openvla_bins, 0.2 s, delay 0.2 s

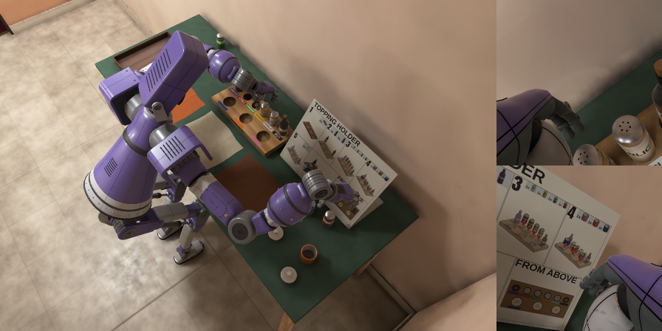R 301 123 1303, 1 52 85, 97 -22 12, 96, tips 15 -12 123, 21 106 124, 4 106 125, -13 107 122. L 75 -269 1646, 1 52 85, -82 49 -29, 65, tips 15 -7 124, 24 -86 125, 6 -87 125, -10 -40 66. Base. Camera 1367, -1 -52 -85

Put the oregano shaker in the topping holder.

128 128 128 128 128 128 255 128 128 128 128 128 128 128 128 128 128 128 128 127 117 111 128 128 128 171 128 128 128 128 128 128 128 128 128 128 128 128 128 128 128
